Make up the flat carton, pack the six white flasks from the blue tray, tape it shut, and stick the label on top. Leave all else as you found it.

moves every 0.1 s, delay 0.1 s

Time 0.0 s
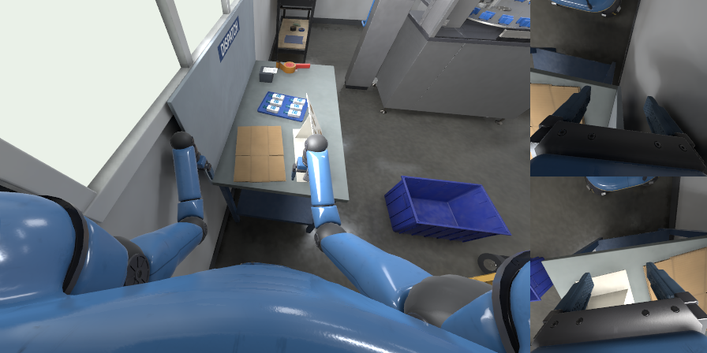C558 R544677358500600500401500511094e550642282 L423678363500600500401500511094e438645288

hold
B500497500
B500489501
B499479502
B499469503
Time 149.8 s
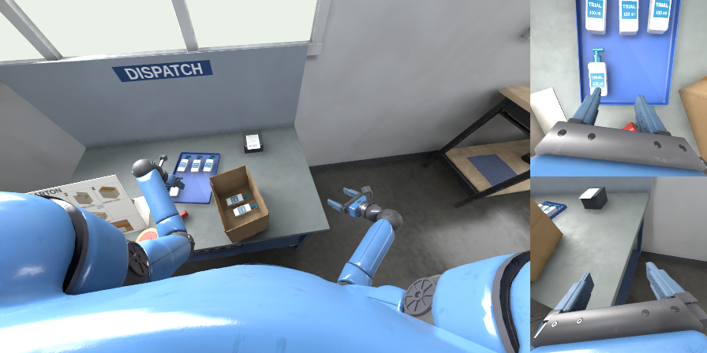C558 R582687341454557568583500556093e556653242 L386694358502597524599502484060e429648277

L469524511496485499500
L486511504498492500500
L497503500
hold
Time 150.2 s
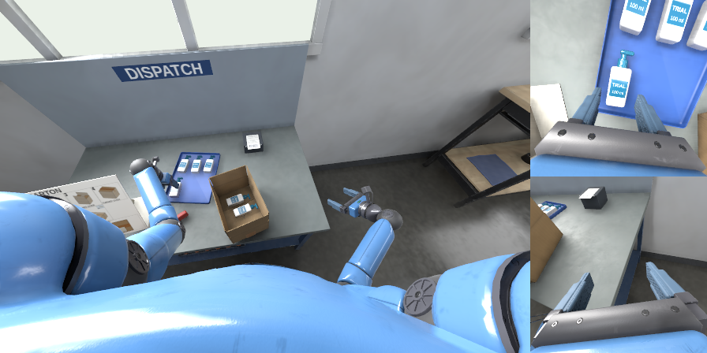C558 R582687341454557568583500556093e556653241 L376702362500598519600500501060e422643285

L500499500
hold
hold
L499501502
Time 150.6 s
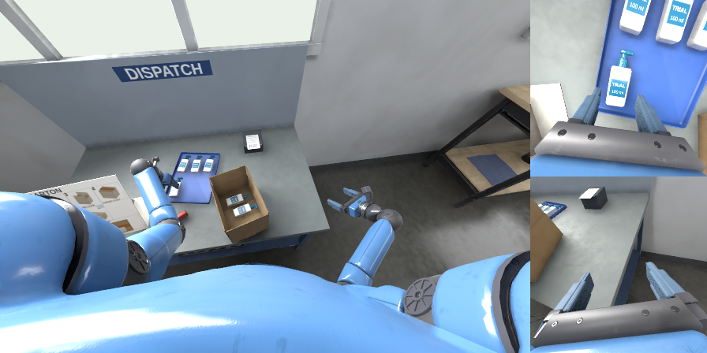C558 R582687341454557568583500556093e555653242 L376702362499598519600500501060e422643285

hold
hold
hold
L499509508500500500496
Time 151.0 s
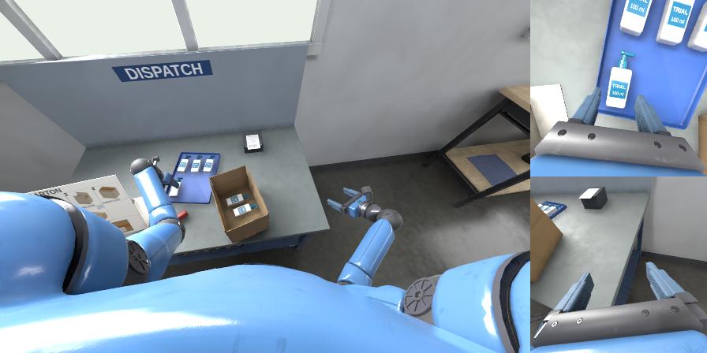C558 R582687341454557568583500556093e556653242 L376702362499598519600500501060e422643286

L498520515
L499524512
L500524505
L500520501
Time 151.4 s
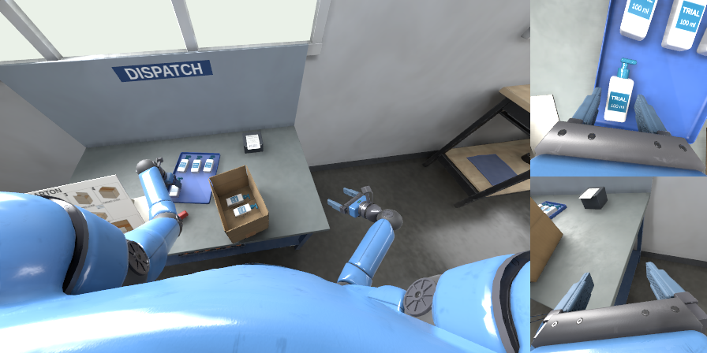C558 R582687341454557568583500556093e556653241 L375711367500598519600500501056e420640290

L500513500501499500500
L500505500
L500501500500500500500
L500500500
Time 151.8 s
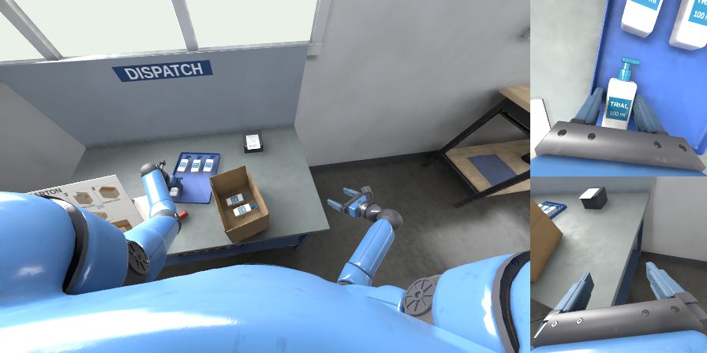C558 R582687341454557568583500556093e555653242 L375716367500598519600500502056e419639291

L500500500500500500478
hold
hold
hold
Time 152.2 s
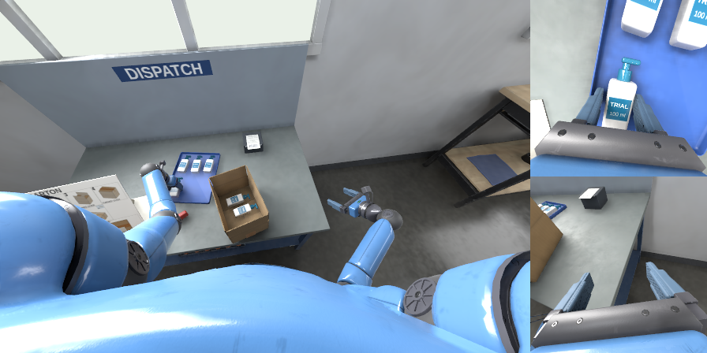C558 R582687341454557568583500556093e556653242 L375716367500598519600500502046e419639291

hold
hold
L500495500
L500488500
L500479500
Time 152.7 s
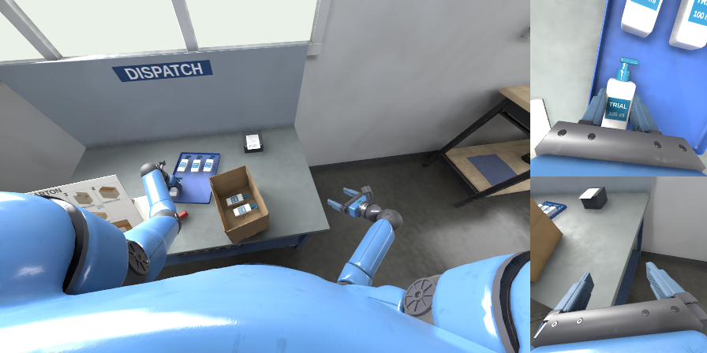C558 R582687341454557568583500556093e556653242 L375715367500598519600500502043e419639291

L500468500
L500471499
L501487499
L500498500
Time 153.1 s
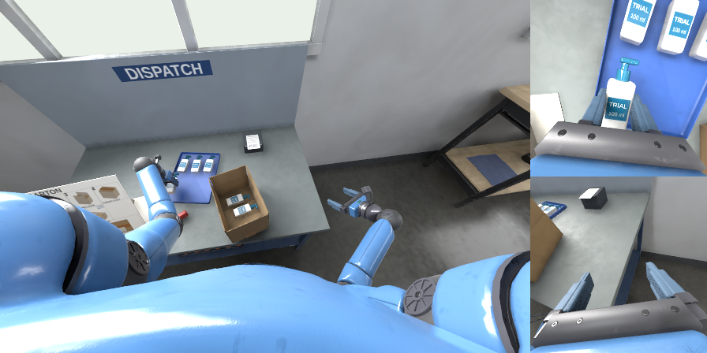C558 R582687341454557568583500556093e555653242 L375703367499598519600500502043e420641290

hold
L500500500
hold
hold
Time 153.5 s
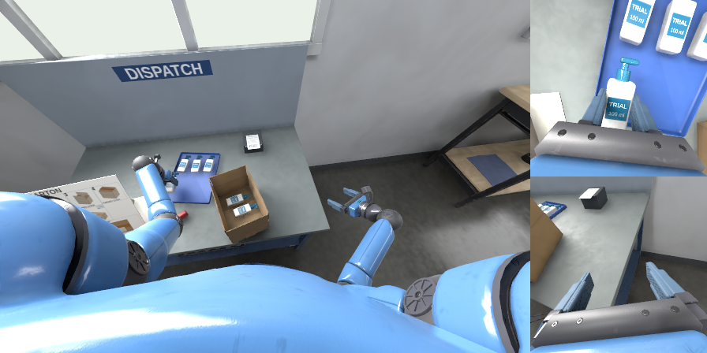C558 R582687341454557568583500556093e556653242 L375703367500598519600500502043e420640289

L501499499
hold
L501500499
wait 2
L517486497502507502500
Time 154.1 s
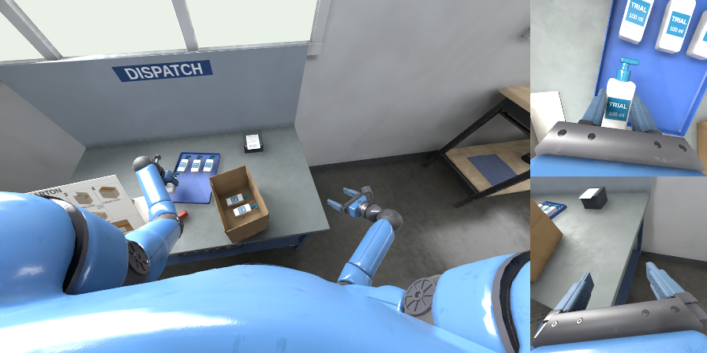C558 R582687341454557568583500556093e556653242 L376703367500598519600500502043e420641289

L534473493503513503500
L541468489503514504500
L541468488504514503500
L540469487504515502500
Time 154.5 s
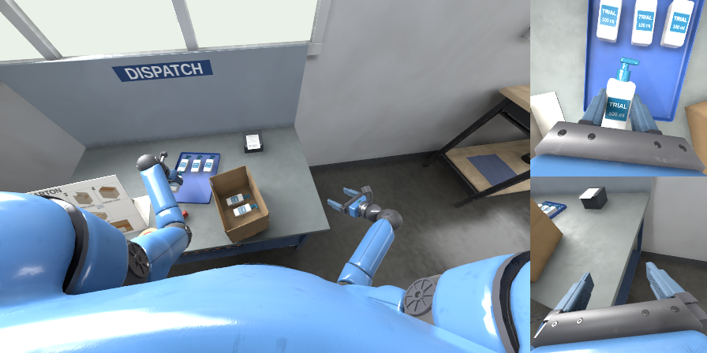C558 R582687341454557568583500556093e556653242 L387694364498597523599505487043e428646282

R500499500 L538469487504515502500
L538468488504515503500
L539468488505515503500
L539468487505514502500
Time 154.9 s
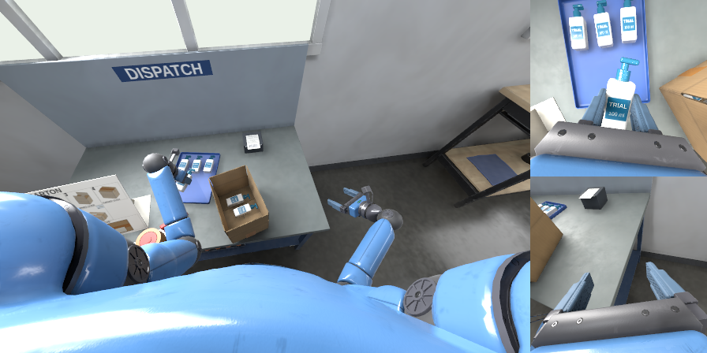C558 R582687341454557568583500556093e556653242 L404680359500595530594511466043e436650272

L540469486505514502500
L541471484505515502500
L541473483505516502500
L543476483505516501500
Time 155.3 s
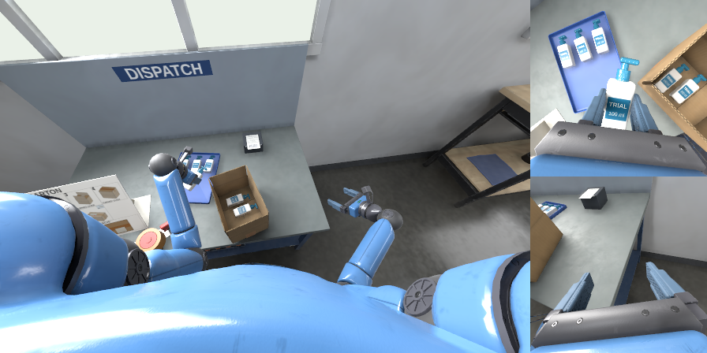C558 R582687341454557568583500556093e555653242 L422667352503593537584518448043e441652265

L545479482505516501500
L546485480503517501500
L548491479502517500500
L549498480501518499500
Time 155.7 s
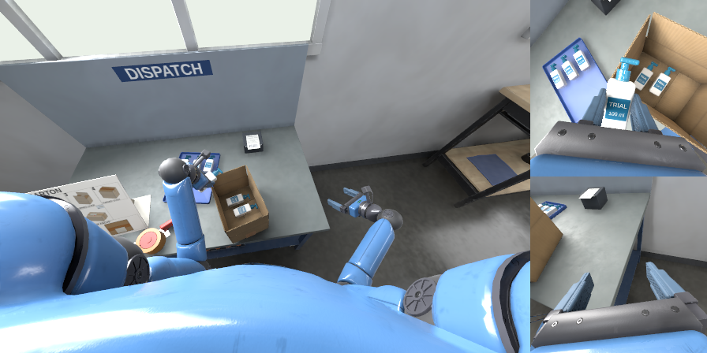C558 R582687341454557568583500556093e556653242 L441658344510590542568524431043e445653257

L549504480499518499500
L549509479498518500500
L545511479497517500500
L528508487498511499500
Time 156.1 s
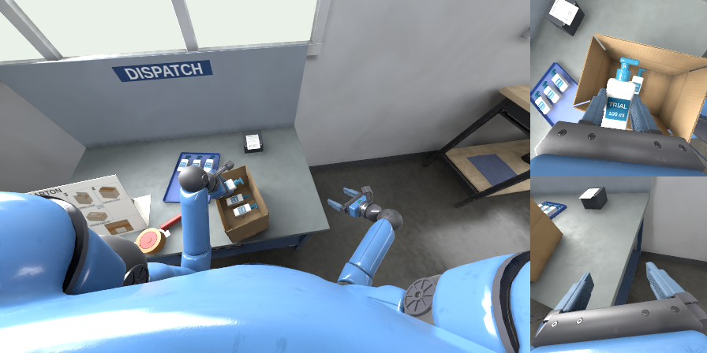C558 R582687341454557568583500556093e556653242 L463659335520591537547524415043e446653250

L509503495
hold
hold
hold
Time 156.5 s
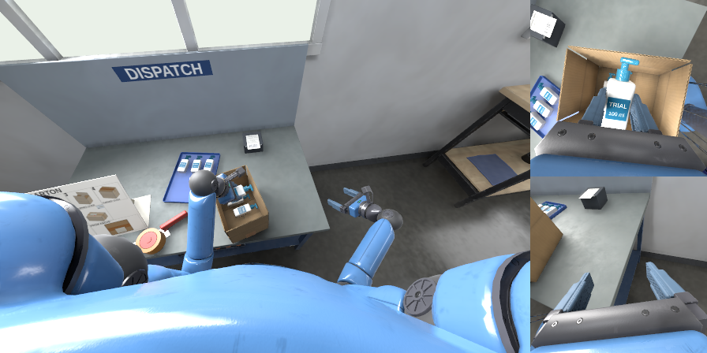C558 R582687341454557568583500556093e555653242 L470661332525591533539522411043e446653248

hold
L501522493492500502500
L501544487485499504500
L502551485485499504500
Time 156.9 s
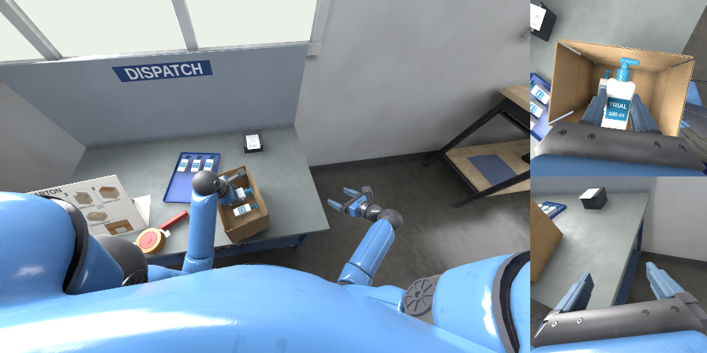C558 R582687342454557568583500556093e555653242 L470668330523594526539515409043e445653248

L504549485487500504500
L504548484490500503500
L505547484494500501500
L505546486
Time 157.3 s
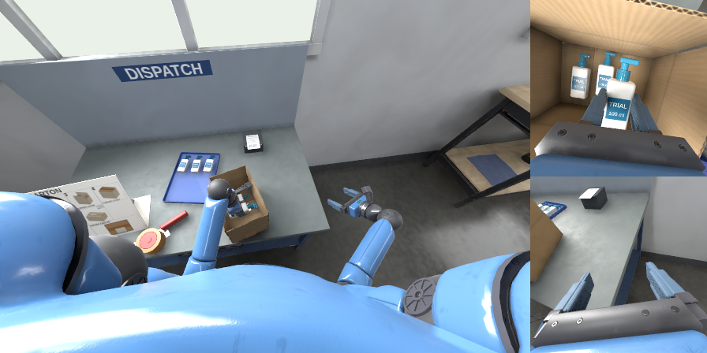C558 R582687341454557568583500556093e556653242 L471690323518598508539501408043e445653244

L504543490
L502540494
L501537497
L500526499
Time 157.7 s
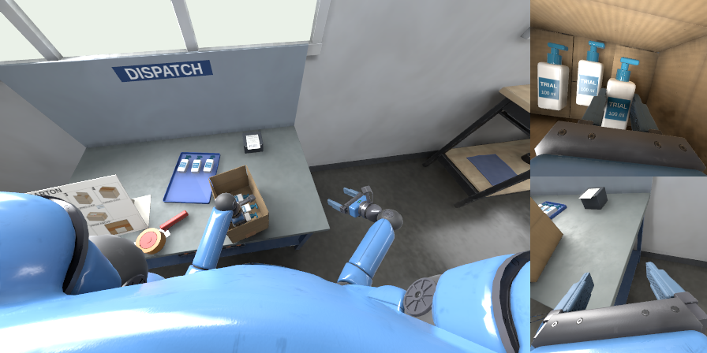C558 R582687342454557568583500556093e556653242 L473709320518598507539500408043e443652238

L500514500500500500514
L500505500500500501511
L500501499
hold
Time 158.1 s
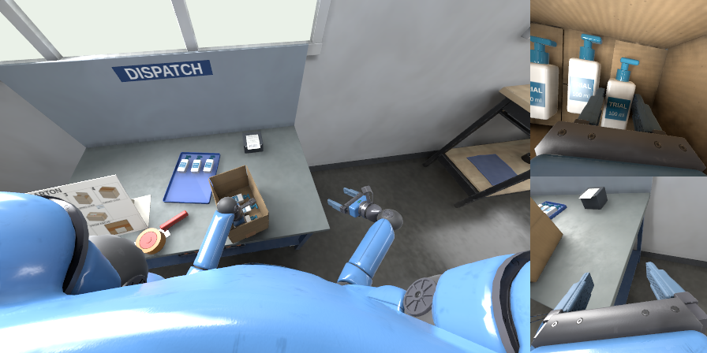C558 R582687341454557568583500556093e556653242 L473715319517598507539500408057e443652238

L500498500
L500489501
L500477501
L499465501
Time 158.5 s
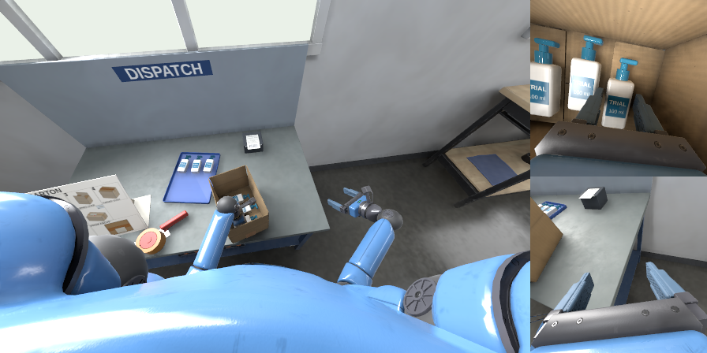C558 R582687341454557568583500556093e556653242 L473711319517598507539500408054e443652238

L499456503
L497453509500500499500
L494454514501500499500
L494454516504500499500
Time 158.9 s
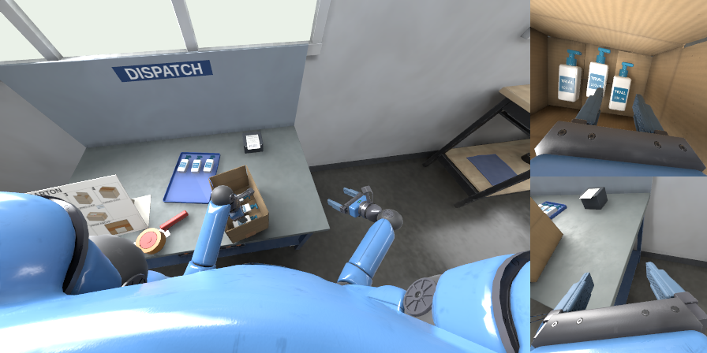C558 R582687342454557568583500556093e556653242 L472692322518598508539501408054e444653241

L496453515507500498500
L496452514511500497500
L495454516514499496503
L488466527511494496500
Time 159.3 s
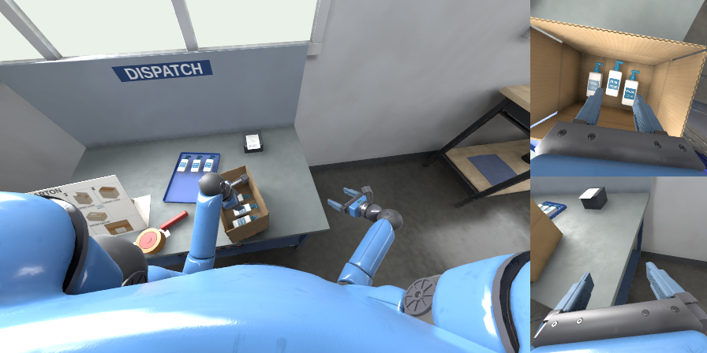C558 R582687341454557568583500556093e556653242 L470671329521595521540512409054e445653246

L481479539505488496500
L477486545501486496500
L475489546500486497500
L474491544499485497500
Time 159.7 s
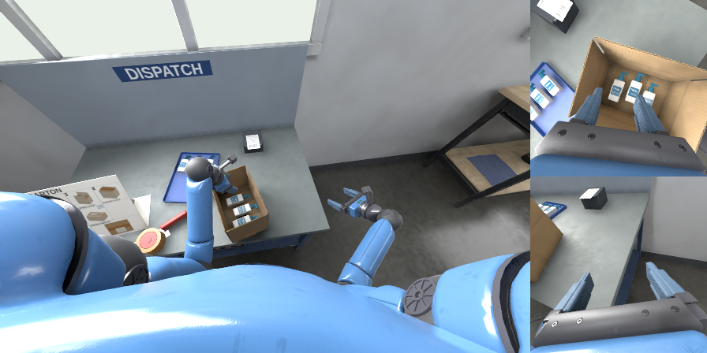C558 R582687341454557568583500556093e556653242 L461662345522592532555515418057e446653258

L473493542498485497500
L472497541497485498500
L472501541496485499500
L471507541494484499500
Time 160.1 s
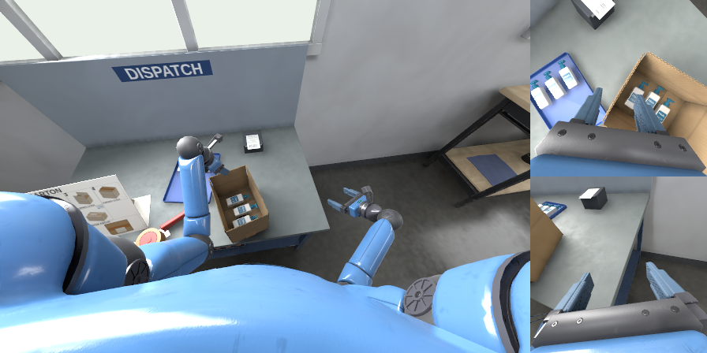C558 R582687342454557568583500556093e556653242 L449660364519593533573509432057e444650276

L471512540493484499500
L471517538494484500500
L471521535494484501500
L471523533495484502500
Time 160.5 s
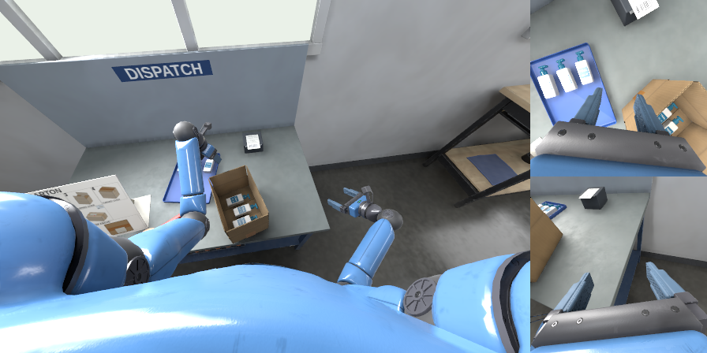C558 R582687341454557568583500556093e556653241 L436666381513596527587502451057e440643292

L472525533496484502500
L472526533496484501500
L472525533497484501500
L472523532498484501500
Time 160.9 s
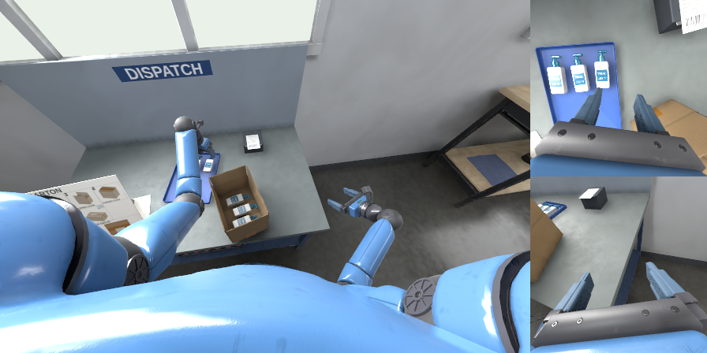C558 R582687341454557568583500556093e556653242 L424677396506598521596500473057e436635305

L473521530498484500500
L482514519498489500500
L494505507
L500501501501499501500
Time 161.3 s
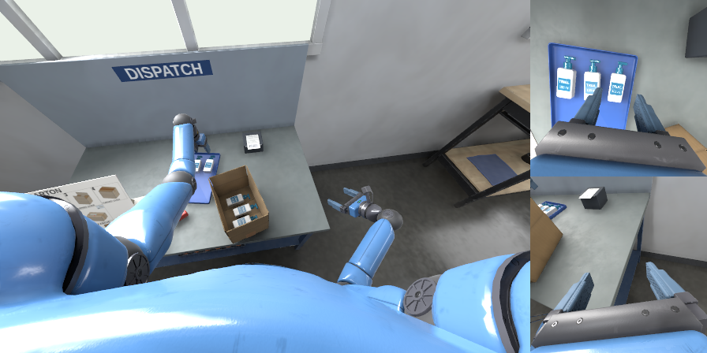C558 R582687341454557568583500556093e556653241 L414684407502598518600499492057e431622318

hold
hold
R500503500e500503500 L500503500e500504500
R500510500e500510500 L500511500e500510500
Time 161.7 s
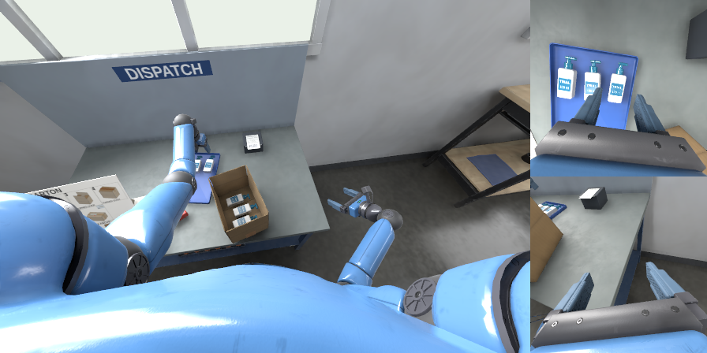C558 R582687342454557568583500556093e555653242 L414684407501598519600500492057e431622318

R500518500e500517500 L500519500e500517500
R500523500e500520500 L500523500e500520500
R500524500e500521500 L500524500e500520500
R500522500e500520500 L500522500e500520500
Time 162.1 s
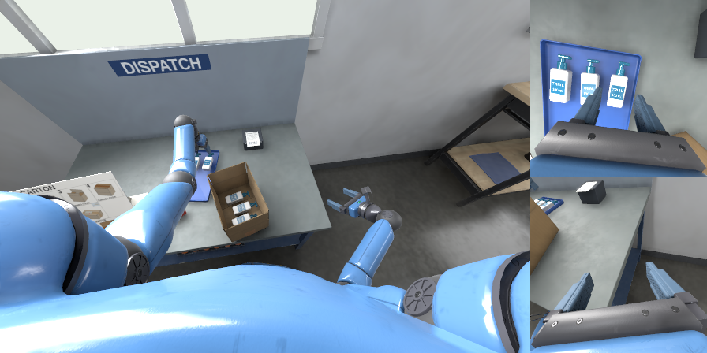C558 R582688341454557568583500556093e556652242 L414686407501598519600500492057e431621318

R500520500e500520500 L500519499e500520500
R500517500e500520500 L500516499e500520500
R500510500e500518500 L500511500e500518500
hold
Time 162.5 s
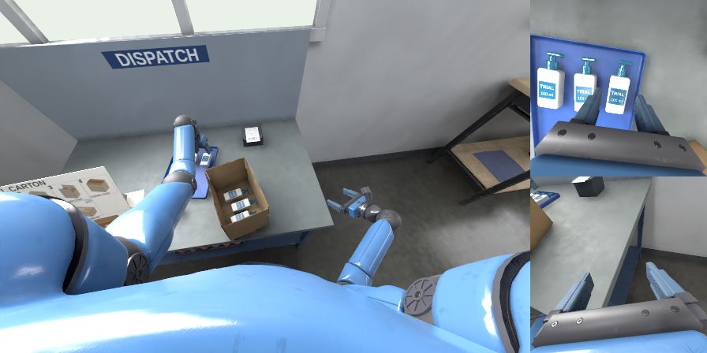C558 R582688341454557568583500556093e556652242 L414685407501598519600500492057e431621318

hold
R500500499
hold
hold
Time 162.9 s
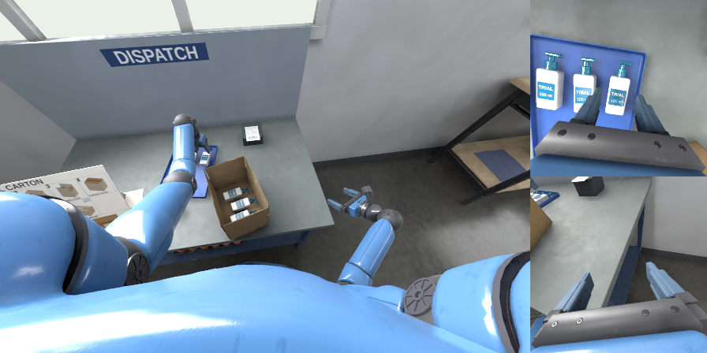C558 R582687341454557568583500556093e556653242 L414684407501598519600500492057e431622318

L500512498
L500524496
L499527497
L499523499
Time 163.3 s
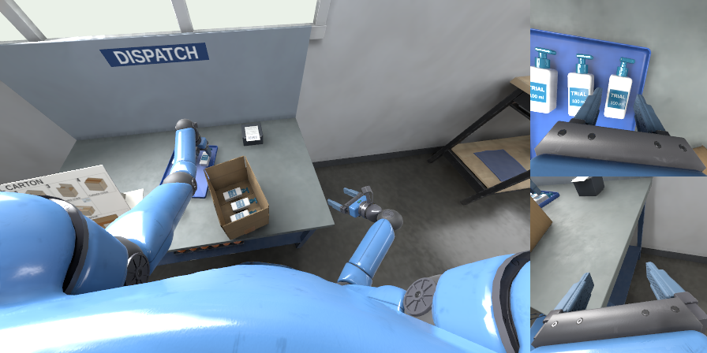C558 R582687341454557568583500556093e556653242 L414691406501598519600500492057e431623317

L500517500
L500512500
L500505500
hold
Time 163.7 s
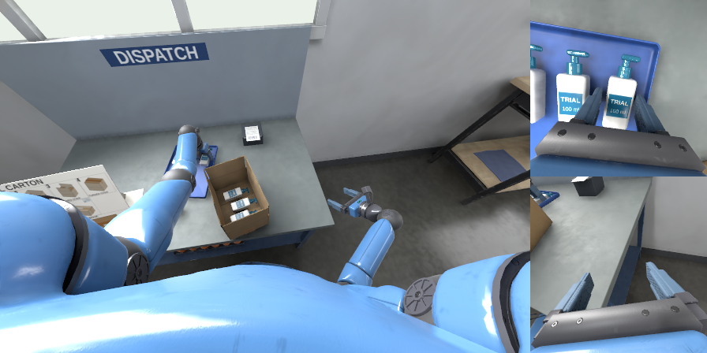C558 R582687341454557568583500556093e556653242 L414698406501598519600500492057e431620319

L500500499500500500477
hold
hold
hold
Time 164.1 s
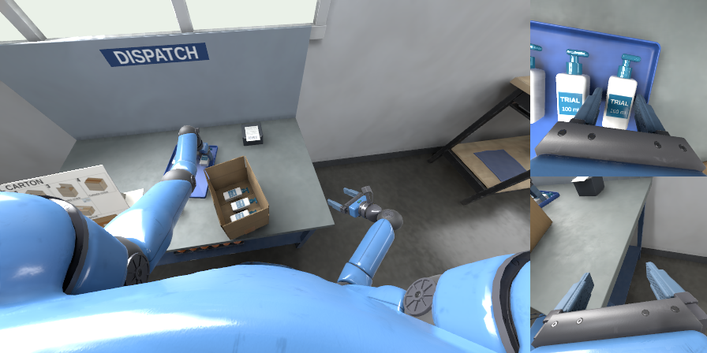C558 R582687341454557568583500556093e556653242 L414698406501598519600500492050e431621319

hold
hold
L500498500
L500492500
L500484500
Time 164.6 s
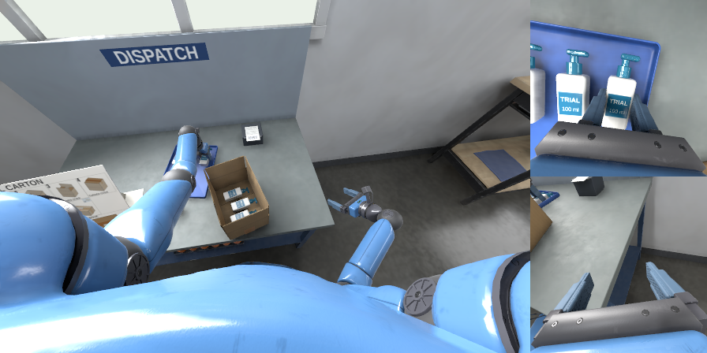C558 R582687341454557568583500556093e556653242 L414698406501598519600500492043e431621319

L500473500
L500468500
L500478500
hold
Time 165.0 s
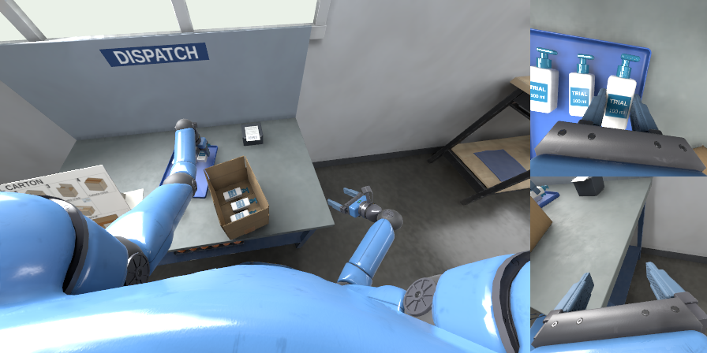C558 R582687341454557568583500556093e556653242 L414688406501598520600500492043e431623317

L500499500
hold
hold
R500495500e500496500 L500495499e500495500
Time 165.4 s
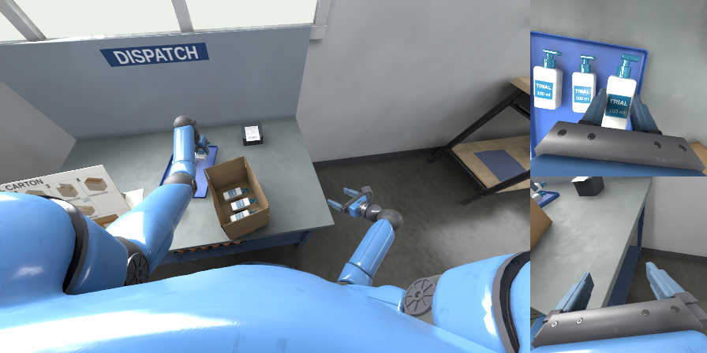C558 R582687341454557568583500556093e556653242 L414686406501598519600500492043e431623317

R500488500e500488500 L500487500e500488500
R500480499e500482500 L500480500e500481501
R500475499e500479500 L500475499e500479500
R500473500e500478500 L500473499e500479500
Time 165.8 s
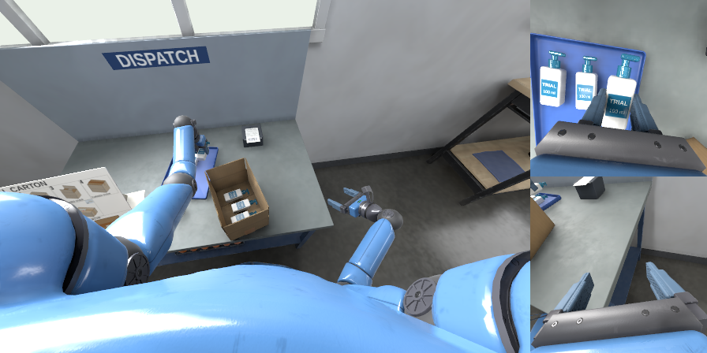C558 R582686341454557568583500556093e556652242 L414685406501598519600500492043e431622317

R500476500e500479500 L500477499e500479501
R500479500e500480500 L500479500e500479501
R500481500e500480500 L500481500e500479501
R500483500e500480500 L500482500e500479501
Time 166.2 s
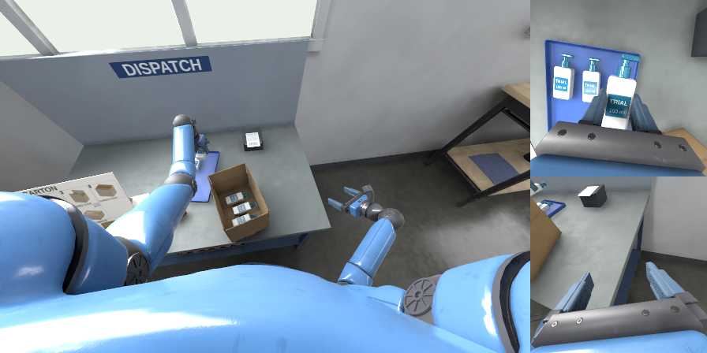C558 R582685341454557568583500556093e556653242 L414684406501598519600500492043e431623317

R500487500e500481500 L500487500e500480501
hold
hold
hold
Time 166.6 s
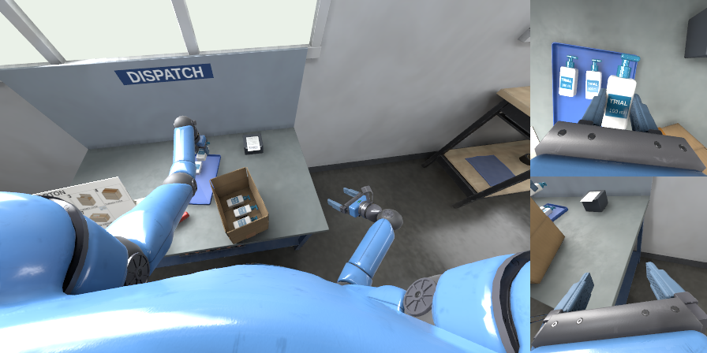C558 R582687342454557568583500556093e556653242 L414686406501598519600500492043e431623317

hold
hold
L510489488501506501500
L521480476503513502500
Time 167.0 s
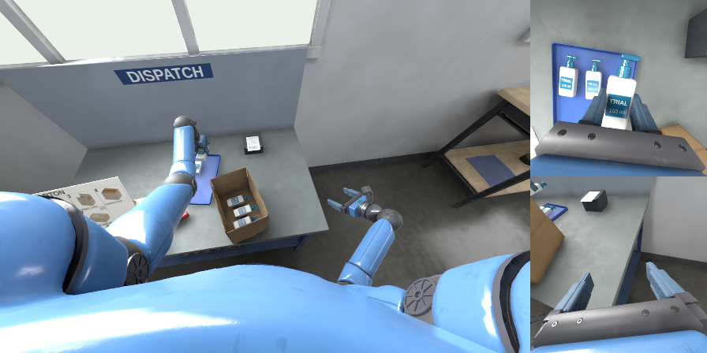C558 R582687341454557568583500556093e556653242 L414686406501598519600500492043e431623317

L526476468503516502500
L527473464502517502500
L528473463502517502500
L529473463502518502500
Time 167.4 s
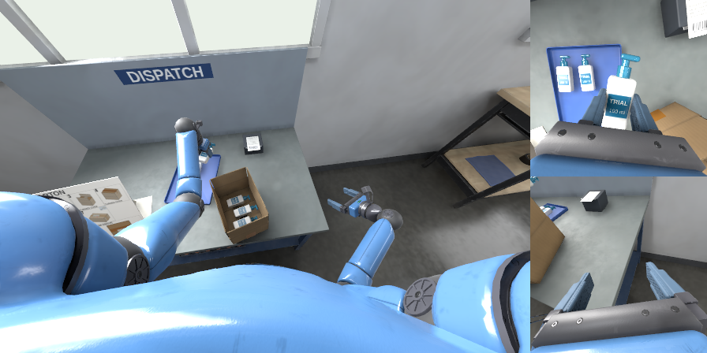C558 R582687342454557568583500556093e555653242 L426674392503597524594505468043e438639300

L530474463503518502500
L531476463504519502500
L531479461505519502500
L532483459506518502500
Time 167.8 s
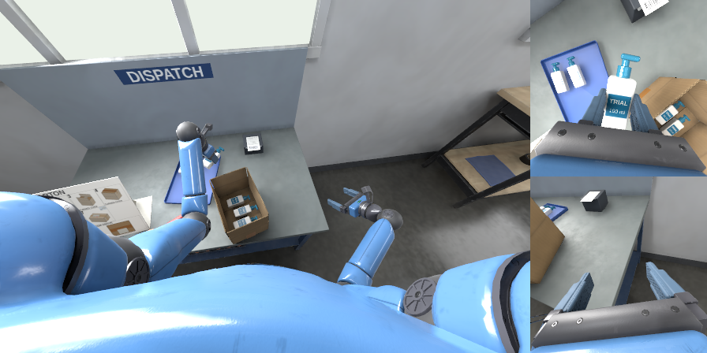C558 R582687341454557568583500556093e556653242 L437664377506596528584510446043e442644290

L532488458505517502500
L531494457504517501500
L532500456503518500500
L532505455502518500500
